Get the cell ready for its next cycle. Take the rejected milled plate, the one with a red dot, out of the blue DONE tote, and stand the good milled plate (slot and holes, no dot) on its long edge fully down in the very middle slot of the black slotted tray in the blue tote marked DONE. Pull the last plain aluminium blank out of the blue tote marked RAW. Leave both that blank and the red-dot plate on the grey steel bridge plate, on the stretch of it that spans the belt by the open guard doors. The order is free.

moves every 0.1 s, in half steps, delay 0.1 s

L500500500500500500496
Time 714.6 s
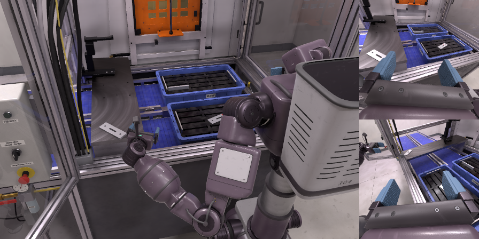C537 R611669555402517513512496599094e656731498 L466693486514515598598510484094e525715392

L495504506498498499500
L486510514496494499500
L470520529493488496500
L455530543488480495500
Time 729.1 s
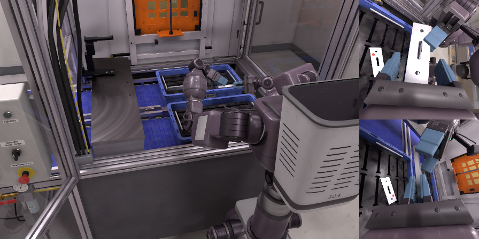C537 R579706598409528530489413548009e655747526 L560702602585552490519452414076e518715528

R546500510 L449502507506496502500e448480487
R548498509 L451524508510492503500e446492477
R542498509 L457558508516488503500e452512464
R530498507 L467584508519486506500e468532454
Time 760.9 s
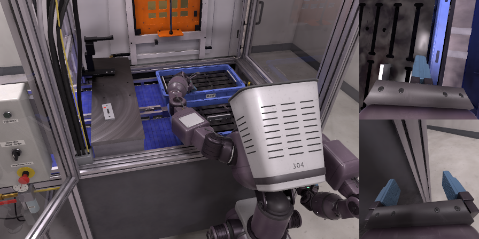C537 R684823527527521594596500473094e689747431 L529770689555575536522529407000e496734585

L509500465
L508500462
L505500470
L503500479
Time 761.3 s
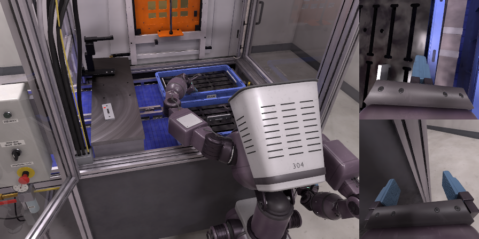C537 R684823527527521594596500473094e689747431 L531770683555575537522529407000e489733581

L498496490
L492490504
L473480522502500501500
L454472539503496503500
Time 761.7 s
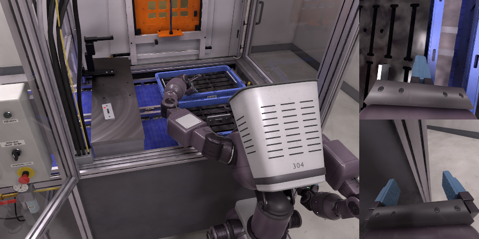C537 R684822527527521594596500473094e689747431 L529769682555575536522529407000e489732581

L432470550507488504528
L412474548512480508500
L408482543515478510500
L426488532513482509500
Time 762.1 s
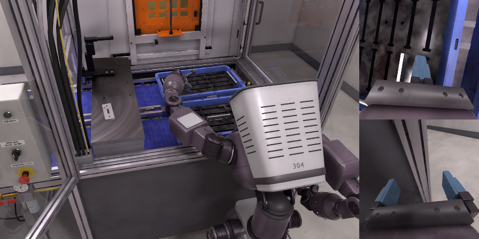C537 R684823527527521594596500473094e689747431 L515764692548575545529535411000e494731584

L453492521509488505500
L477496509
L492498504502498501500
hold
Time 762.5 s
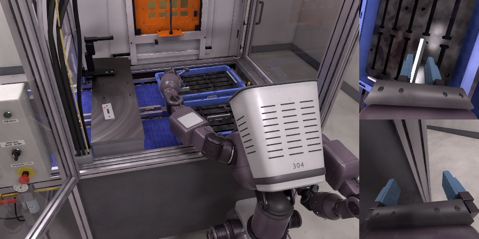C537 R684823527527521594596500473094e689747431 L506762695542574553534541415028e495731585

L500500500
hold
hold
L500506503
L499512507502500501500
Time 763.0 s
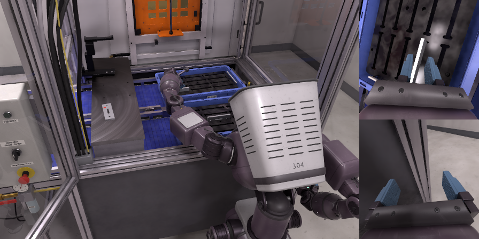C537 R684822527527521594596500473094e689747431 L506763696542574553534541415028e495731585

L498522512503500503500
L497528516
L496532515503502500500
L498532512503502500500
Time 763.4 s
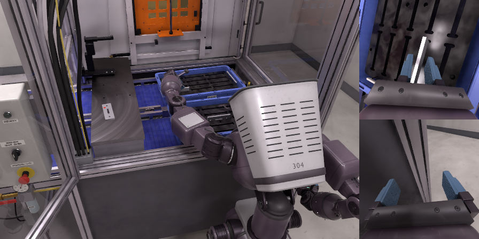C537 R684823527527521594596500473094e689747431 L506767698542573554533543416028e501734588

L498528506502500501500
L500522503
L500516500
L500514500
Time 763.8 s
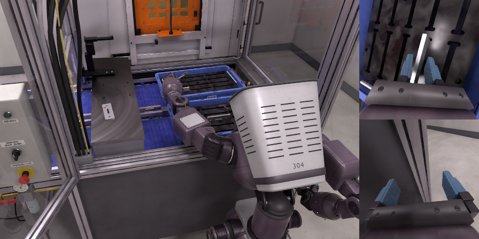C537 R684823527527521594596500473094e689747431 L505772699542573554533544416028e503737589

hold
hold
hold
L502502501500500500472
hold
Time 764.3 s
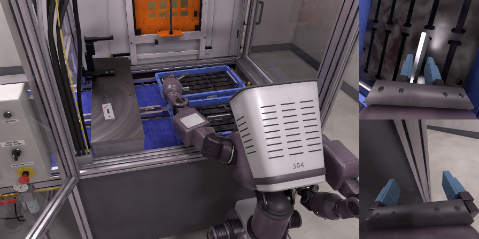C537 R684823527527521594596500473094e689747431 L505773699541573554533544416028e504737589

hold
L500504500
hold
hold
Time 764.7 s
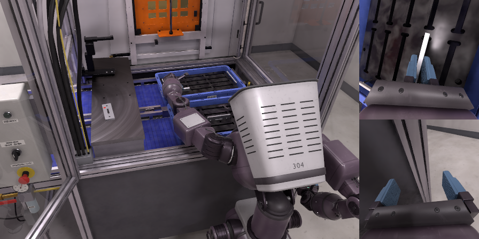C537 R684823527527521594596500473094e689747431 L505773699542573554532543416013e504737589

hold
L500500500
L500494500
L500486500
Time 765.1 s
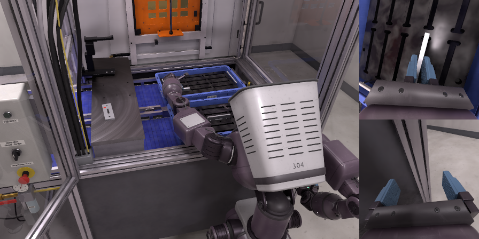C537 R684823527527521594596500473094e689747431 L506773699542574553532543415013e503737589

L501480498
L500472500
L498466499e484478491
L497464500e484478491
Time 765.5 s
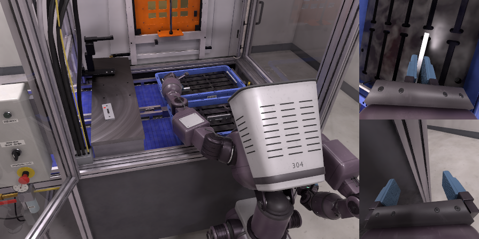C537 R684822527527521594596500473094e689747431 L506771698542574552532541415012e502735588

L494468498
L493474499
L491460495
L495440488
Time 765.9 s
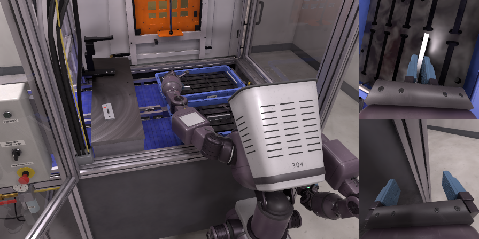C537 R684823527527521594596500473094e689747431 L507768697542575551531541414012e500733587

L494430482
L497434482
L500446484
L498460490
